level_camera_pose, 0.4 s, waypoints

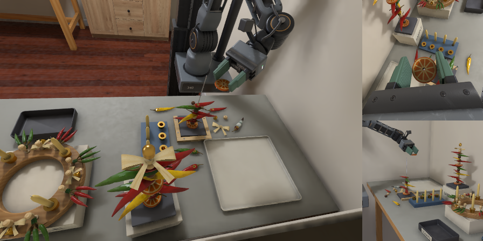R 160 277 374, -66 54 -52, -61 1 79, 48. Base. Camera 1392, 10 78 61, 99 -13 0
R540569343434554448439501579048 B500500500

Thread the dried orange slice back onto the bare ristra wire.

R530570357434554448439501579046
